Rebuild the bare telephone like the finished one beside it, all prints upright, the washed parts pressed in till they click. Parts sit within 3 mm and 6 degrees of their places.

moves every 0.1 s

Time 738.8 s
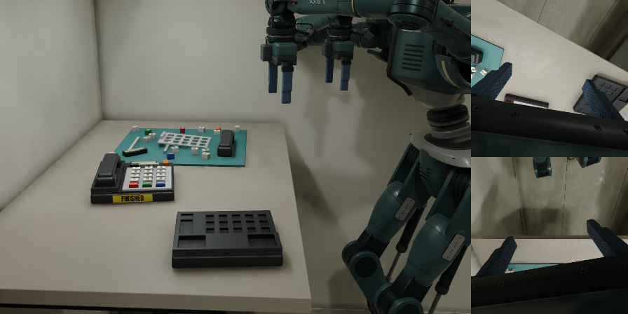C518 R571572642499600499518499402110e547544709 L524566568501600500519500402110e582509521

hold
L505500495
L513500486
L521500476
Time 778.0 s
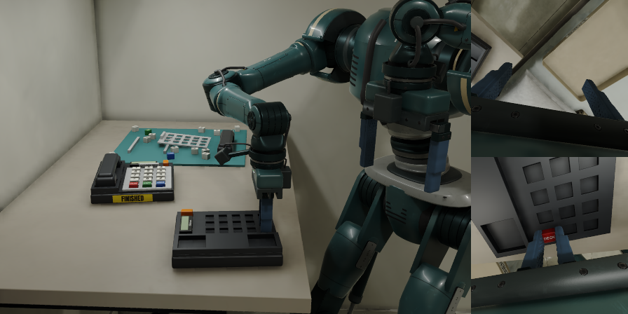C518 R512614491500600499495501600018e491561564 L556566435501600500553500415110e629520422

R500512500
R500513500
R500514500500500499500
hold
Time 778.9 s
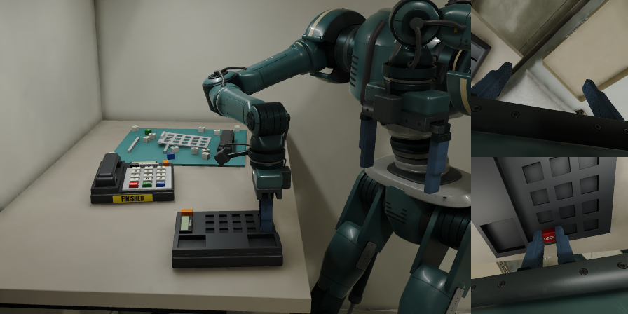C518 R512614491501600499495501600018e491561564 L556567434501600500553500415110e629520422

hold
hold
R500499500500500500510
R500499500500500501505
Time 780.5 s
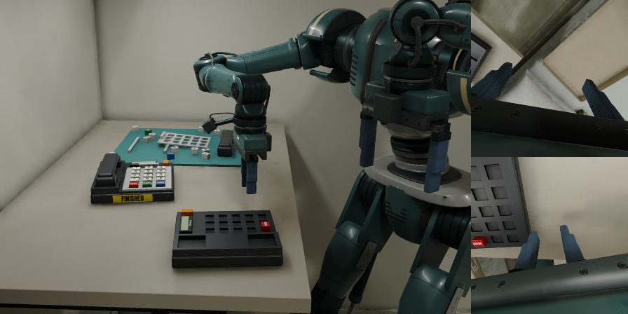C518 R504606528500600498477501597033e483556597 L556566434501600500553500415110e629520422

R486500562501488500500
R486501564500487499500
R486500563500487499500
R486500563501486500500
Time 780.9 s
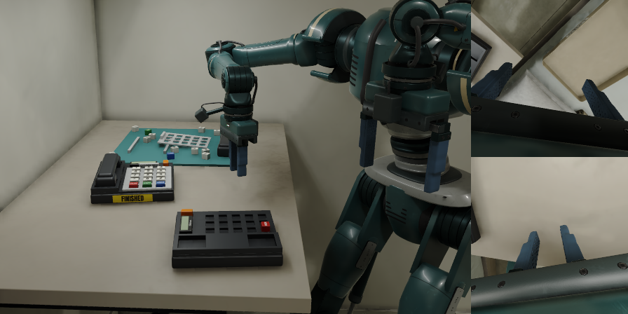C518 R498606554501600498459502591033e489552627 L556566434501600500553500415110e629520422

R486500562501486500500
R485500562500486500500
R485500562500486500500
R486500563500485500500
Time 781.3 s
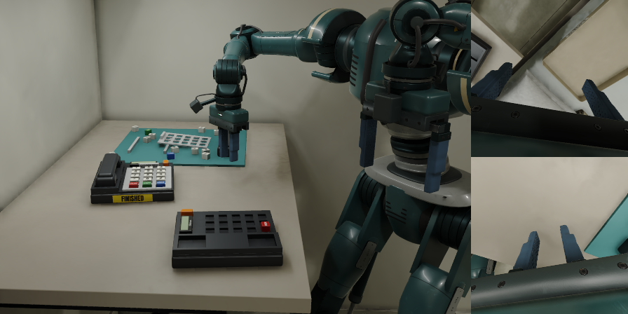C518 R492607580500600498441501581033e506543652 L556566434501600500553500415110e629520422

R486500563500485500500
R485500563500485500500e550477532
R485500562500485500500e547480524
R485500562500485500500e544483519
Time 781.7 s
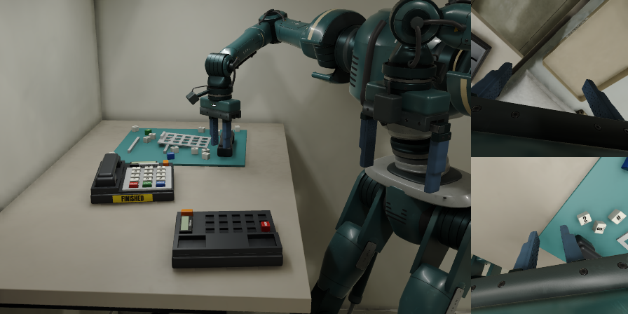C518 R486607607500600498425502567033e527533665 L556567434501600500553500415110e629520422

R486500563501486500500e537485513
R486500563501486500500e533487510
R486500563500486500500e526490506
R486500563500487500500e521493504
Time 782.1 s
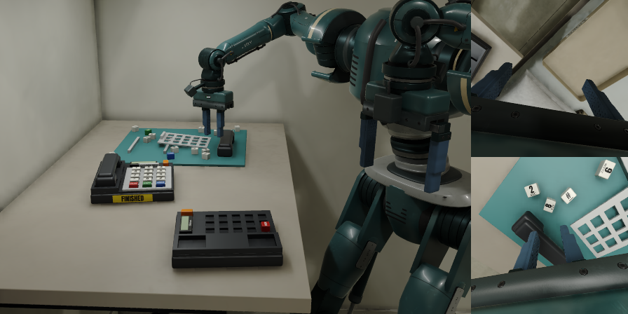C518 R481607633501600498414502551033e541527670 L556566434501600500553500415110e629520422

R485500562500488501500e516497503
R485500562500489501500
R485500562500490500500
R486501562501491500500
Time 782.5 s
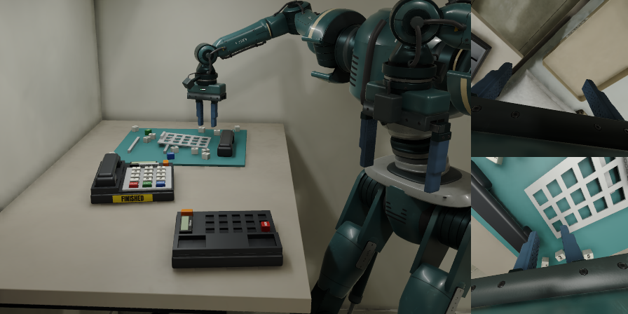C518 R475607656500600498408501539033e545526670 L556566434501600500553500415110e629520422

R486502561501492500500
R487506555e489510499
R489510547
R492513532
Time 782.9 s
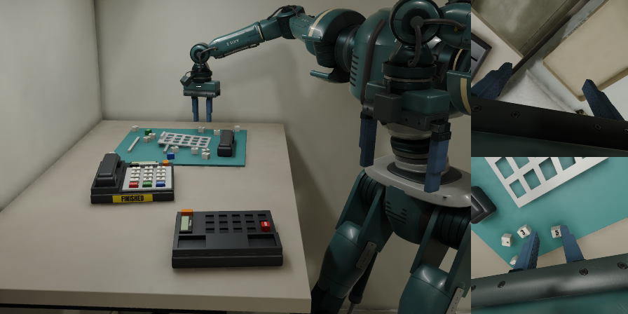C518 R470610682501600498406501533033e541530670 L556566434501600500553500415110e629520422

R495514519
R498509508
hold
hold
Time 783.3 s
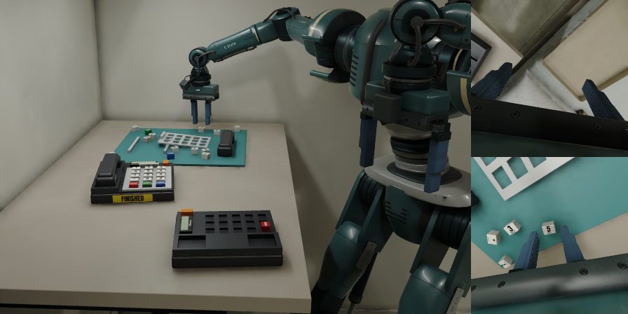C518 R469613685500600499405501533033e538531669 L556566434501600500553500415110e629520422

R500507499
R500515499
R500514499
R500509500
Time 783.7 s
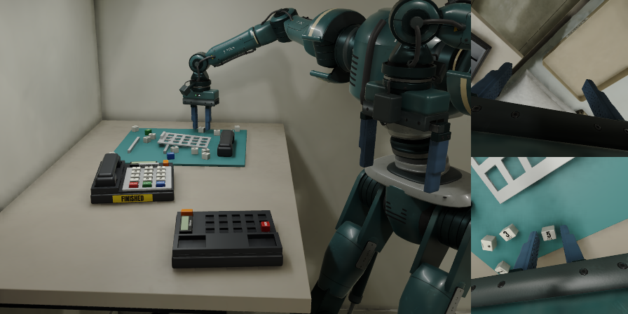C518 R469617684500600499406501533033e536532669 L556566434501600500553500415110e629520422

hold
hold
hold
R500500499500500500466
hold
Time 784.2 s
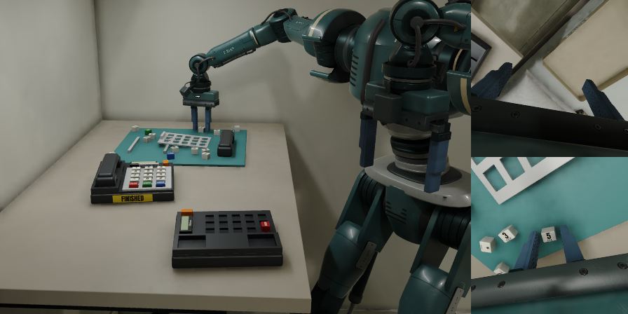C518 R469618684500600499406501533029e536532669 L556566434501600500553500415110e629520422

R500500500
hold
hold
hold
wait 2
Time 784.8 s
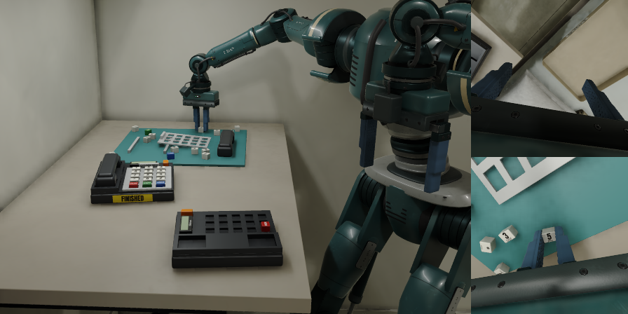C518 R469618684500600499406501533018e536532669 L556566434501600500553500415110e629520422

R500488500
R500476497
R502470485500502500500
R504473470500505500500e515492503
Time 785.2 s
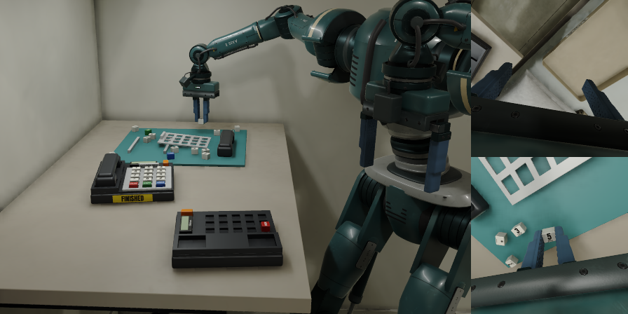C518 R470608680500600499406500535018e539530669 L556566434501600500553500415110e629520422

R506481452500507500500e515495503
R507490441500509500500
R508496435500510500500
R509500434499511499500
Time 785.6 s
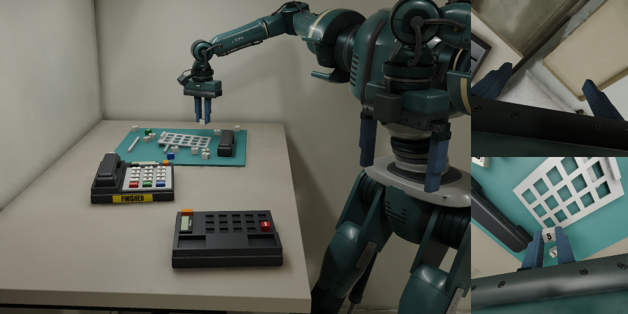C518 R473604656500600500411500546018e543527670 L556566434501600500553500415110e629520422

R509501434499512499500
R508501435500513500500e485506497
R508500435500514500500
R508500434499515500500
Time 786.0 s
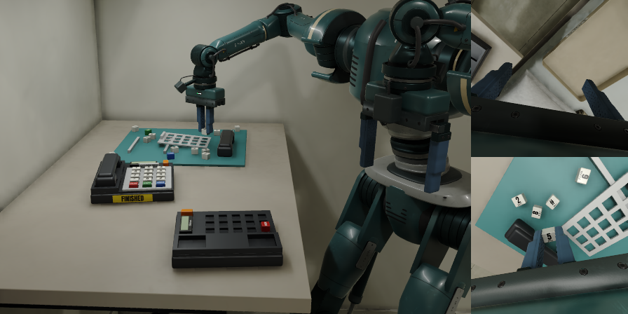C518 R476604628500600499422500562018e538528669 L556567434501600500553500415110e629520422

R509500435499516500500
R508501435500516500500
R508500435500516500500
R508500435500516500500
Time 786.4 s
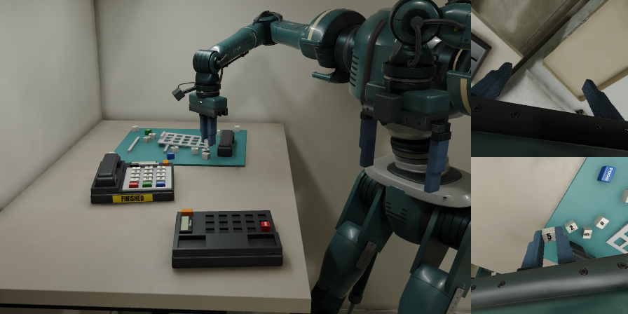C518 R479604601500600499438500578018e523534664 L556566434501600500553500415110e629520422

R508500435500516500500
R508501435500516500500
R508500435500515500500e454522458
R508500435500515500500e457520453
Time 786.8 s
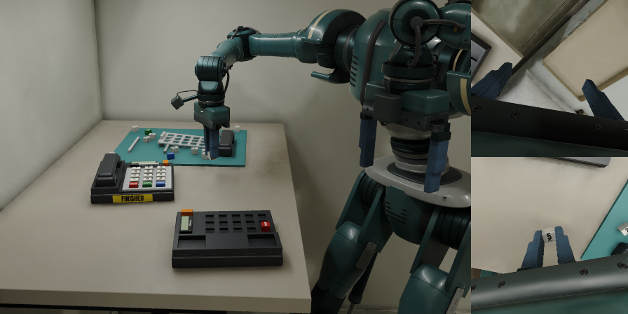C518 R483604573500600499456500590018e503544649 L556567434501600500553500415110e629520422

R508500435500515500500e460518445
R508501435499515500500e466517442
R508500435499514500500e472516439
R508500435500513500500e477514436
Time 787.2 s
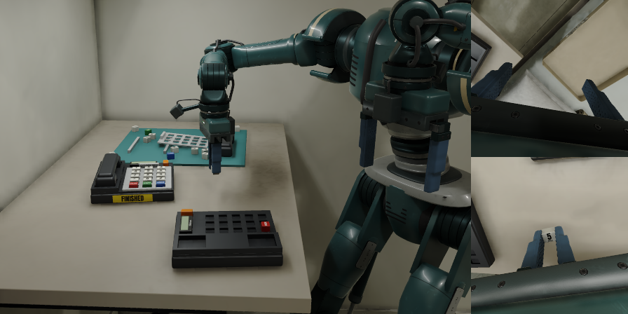C518 R486604546501600499476501597018e488551625 L556566434501600500553500415110e629520422

R508500434500512500500e482510434
R508500434500511501500
R509500435499509501500
R509501436499507500500
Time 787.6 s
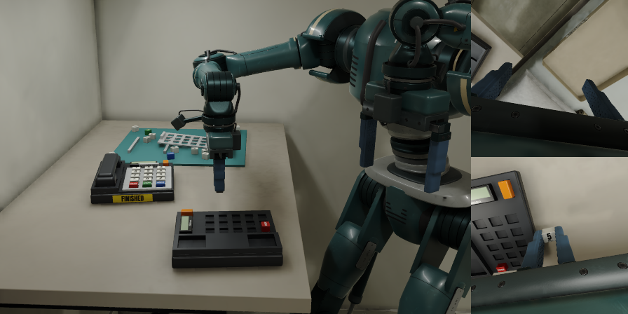C518 R489605519500600499490501600018e482555597 L556566434501600500553500415110e629520422

R507503442499505500500
R506506450499503500500
R505508464499502501500
R503509477
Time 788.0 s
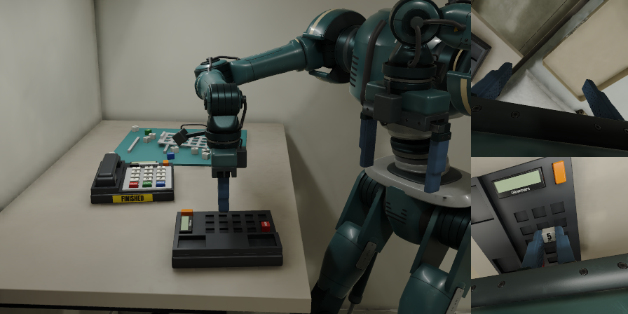C518 R492607500500600499495501600018e485556576 L556567434501600500553500415110e629520422

R501506489
R500503496
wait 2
R500500501
hold
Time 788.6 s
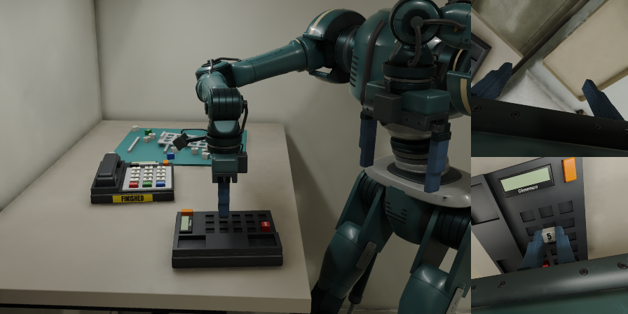C518 R492608498500600499495501600018e486557574 L556566434501600500553500415110e629520422

R500503501
R499508500
R499511500
R500511500
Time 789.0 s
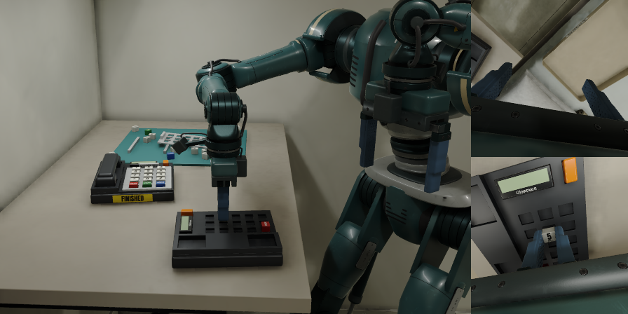C518 R491611498500600499495501600018e486558574 L556566434501600500553500415110e629520422

R500511501
R500512500
R500512500
R500513500
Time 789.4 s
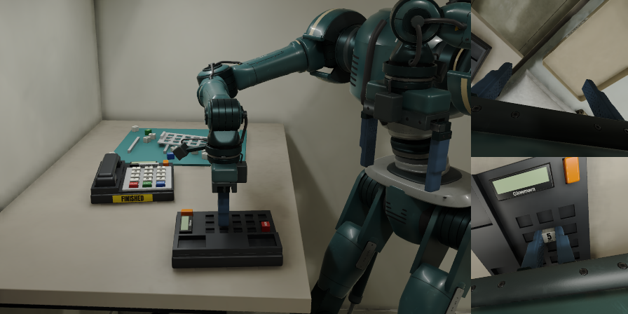C518 R491613498499600498495502600018e487559574 L556566435501600500553500415110e629520422

R500514500
hold
hold
R500506500
R500500500
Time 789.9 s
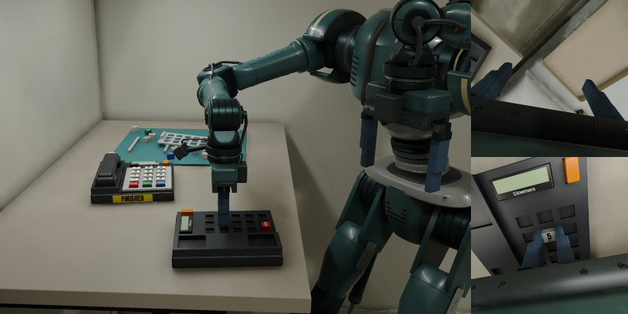C518 R491613498500600499495501600018e487559574 L556567435501600500553500415110e629520422

R500499500500500499500
hold
R500498500
hold
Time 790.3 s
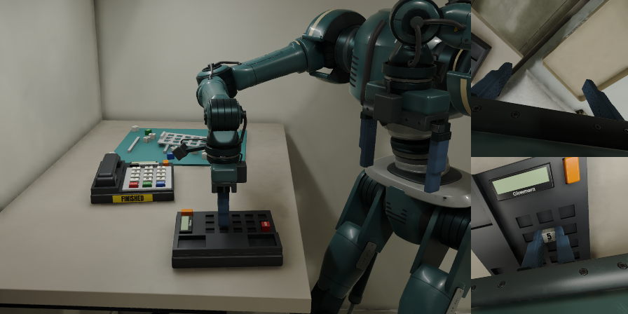C518 R491613498500600499495501600018e486559574 L556566434501600500553500415110e629520422

R500498500500500500510
R500498500500500500505
R500498500
R500490500
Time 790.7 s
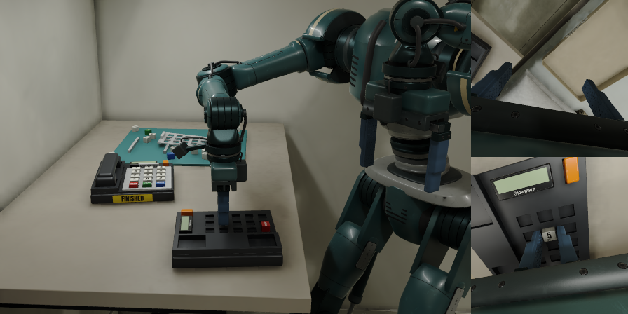C518 R491613498500600499495501600023e486559574 L556566434501600500553500415110e629520422

R499482503500499500510
R493484519500497500500
R486494538500494500500
R480499553500491500500
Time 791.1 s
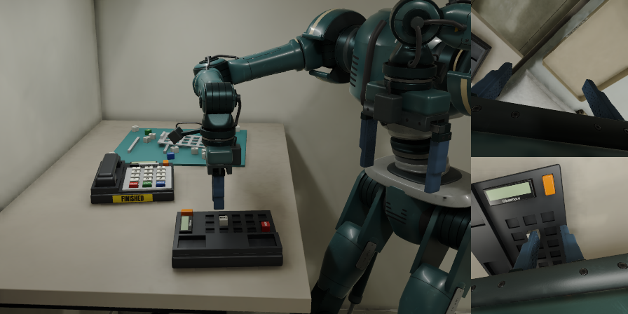C518 R488607509500600498489502599033e484556582 L556567434501600500553500415110e629520422

R478500559500489499500
R478500561500488499500
R478501562501486500500
R478501562501485500500
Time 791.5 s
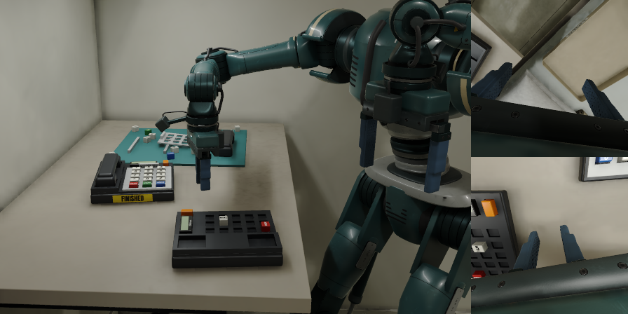C518 R478607534500600499470501595033e483554607 L556566434501600500553500415110e629520422

R477500562500484500500
R477500562500483500500
R477500562501482500500
R477500562501482500500
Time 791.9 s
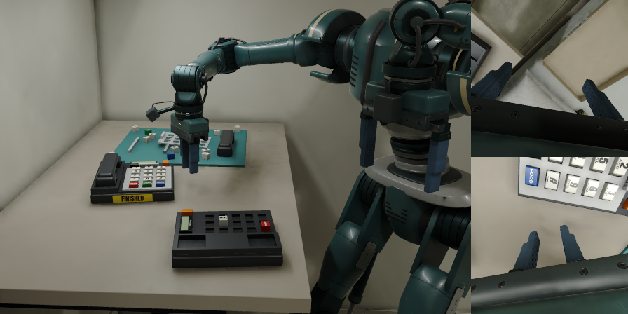C518 R469607561500600499448501585033e490550631 L556566434501600500553500415110e629520422

R477500562500481500500
R478500562500481500500
R477500561500481500500
R477500562500481500500
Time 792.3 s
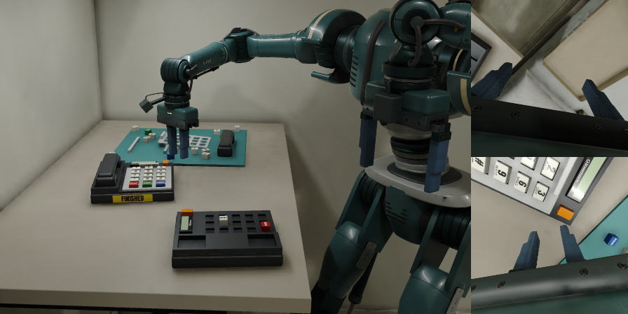C518 R459607587500600499427501568033e501545647 L556566434501600500553500415110e629520422

R477500562500481500500
R477500562500482500500
R477501561500482500500
R476500562500483500500
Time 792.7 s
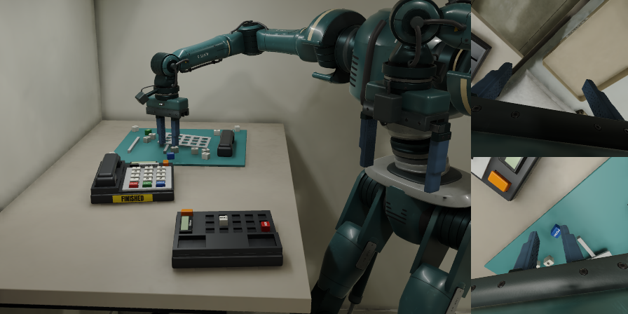C518 R450607613500600498412501547033e510541656 L556566434501600500553500415110e629520422

R477500562500484500500
R477500562500485500500
R477500562501485501500
R477500561501487501500
